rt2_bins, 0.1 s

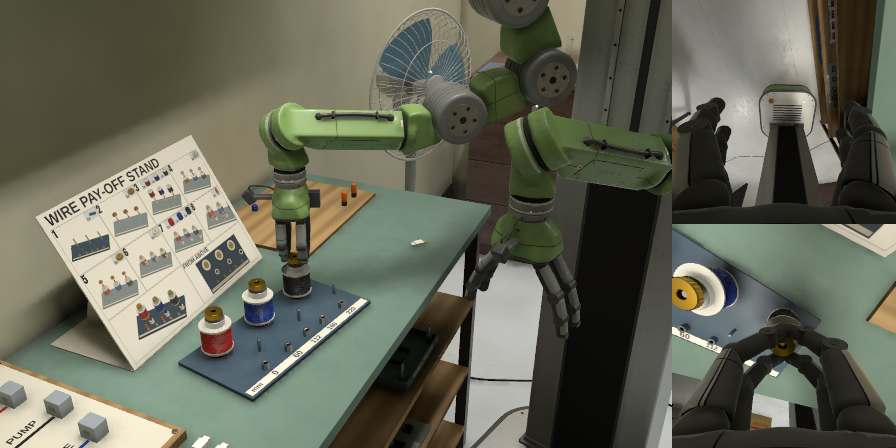R 399 -429 95, 0 1 -100, -78 -62 0, 0, tips 20 -2 145, 18 5 146, -18 6 146, -18 -6 146. L 388 34 171, 0 0 -100, 0 -100 0, 126, tips 18 74 147, 18 -74 147, -18 -74 147, -18 74 147. Base. Camera 1205 430 748, -65 -61 -45, -67 74 -3

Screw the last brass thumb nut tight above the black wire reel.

0 128 128 128 128 128 131 227 128 125 128 128 131 129 128 131 129 128 125 128 128 128 128 128 128 128 0 128 128 128 128 128 128 128 128 128 128 128 128 128 128 128
